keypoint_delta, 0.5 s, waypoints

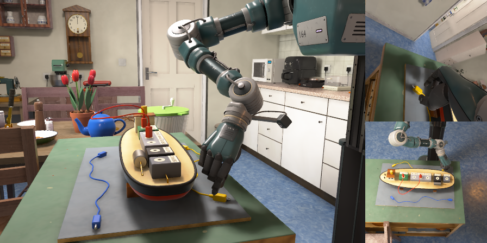R 81 271 643, -23 97 9, -39 0 -92, 13, tips 15 27 124, 15 67 126, 7 43 74, -10 40 66, -21 39 59. Camera 1136, 0 19 98, 100 0 0

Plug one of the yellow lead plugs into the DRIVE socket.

R501518499497500496501500505t500500500i500500500m500500500r500501500l500500500
